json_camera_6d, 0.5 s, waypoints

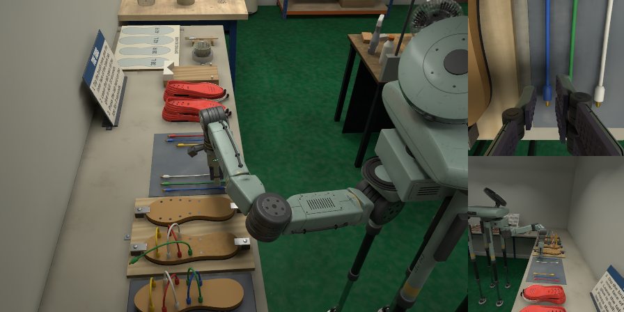R -57 75 1384, 2 75 66, -8 -66 75, 21. Base. Camera 1027, 3 -75 -66
{"arm": {"position": [-0.057, 0.075, 1.384], "rotation": [-0.996, 0.072, -0.046, -0.082, -0.658, 0.749], "gripper": 0.021}, "base": [0.000, 0.000, 0.000]}

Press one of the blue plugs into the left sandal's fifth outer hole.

{"arm": {"position": [-0.057, 0.083, 1.392], "rotation": [-0.996, 0.072, -0.047, -0.083, -0.660, 0.746], "gripper": 0.021}, "base": [0.000, 0.000, 0.000]}
